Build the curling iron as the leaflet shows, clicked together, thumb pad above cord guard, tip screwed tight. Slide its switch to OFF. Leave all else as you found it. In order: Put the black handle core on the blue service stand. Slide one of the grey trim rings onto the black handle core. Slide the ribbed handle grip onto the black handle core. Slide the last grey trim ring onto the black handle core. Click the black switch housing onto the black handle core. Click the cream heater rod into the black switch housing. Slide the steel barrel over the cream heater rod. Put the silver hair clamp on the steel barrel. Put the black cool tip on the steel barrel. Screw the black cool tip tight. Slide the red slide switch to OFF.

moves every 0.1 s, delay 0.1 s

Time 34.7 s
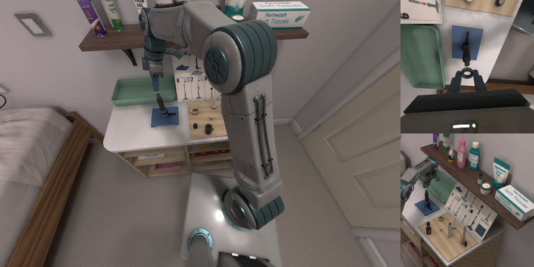C558 R453602378476597492532500405028e518534313

R504518501
R501514500
R500510500
R500507500
R501505500
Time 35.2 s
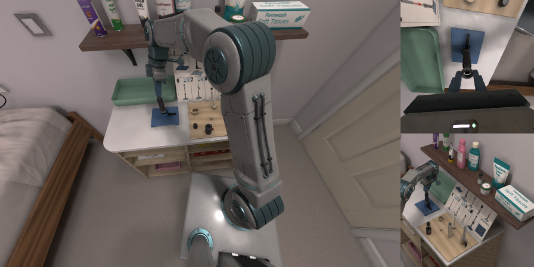C558 R454609379476597492531500405028e518535314

R500506500
R500510500
R500514500
R500515500
R500517500
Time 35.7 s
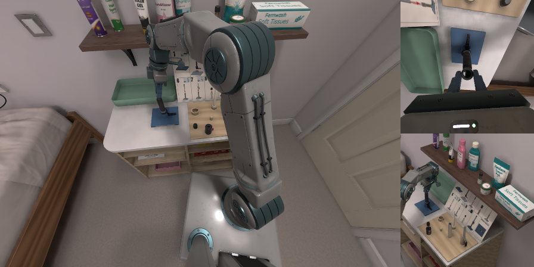C557 R453612379475596492531500405028e518535315

R501517499500499499500
R501518500
hold
hold
hold
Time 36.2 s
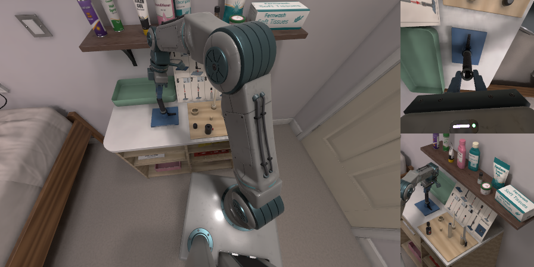C557 R453612379474596493532502405028e518535315

R500511499
R501506500
R501500500
R500494500499500498500
R500490500501500495500
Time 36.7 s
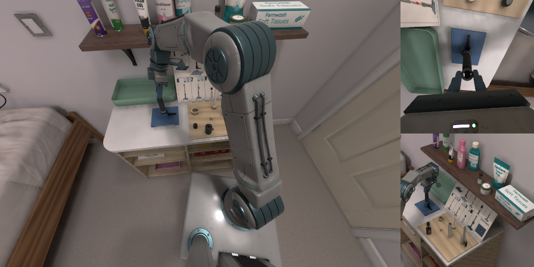C557 R454612379475596492532501405027e519535314

R500490500503500491500
R500493500504500486500
R501497500505500483500
R501499500506500482500
R501499500506500481500
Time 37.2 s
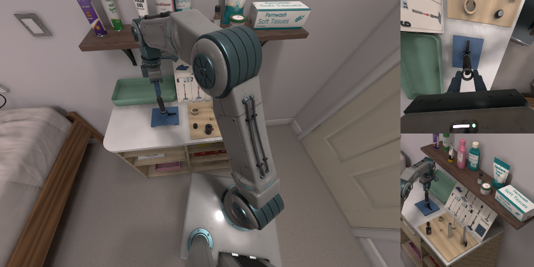C558 R454608379494600497532499405027e512536313

R500499500506500481500
R500500500506500481500
R501500500506500482500
R501500500505500484500
R500500499504500487500
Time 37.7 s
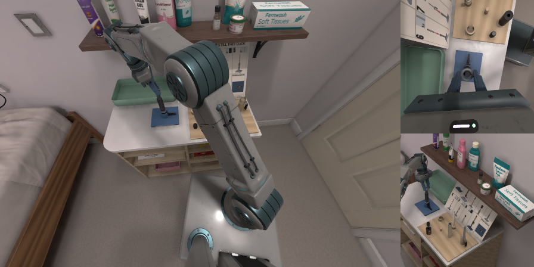C558 R455608379528596508532498405027e500542312

R500500500503500491500
hold
R501500500
R501500500500500500500
hold
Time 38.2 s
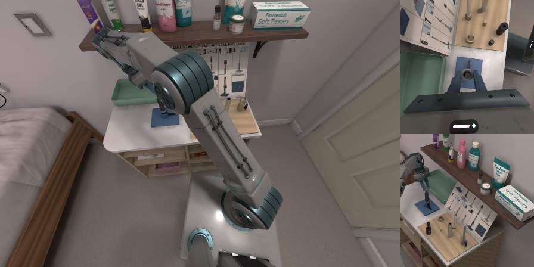C558 R455608379540591512531498405027e494545312

R500501500
R499504500
R498508500500500501500
R498509500
R500506499
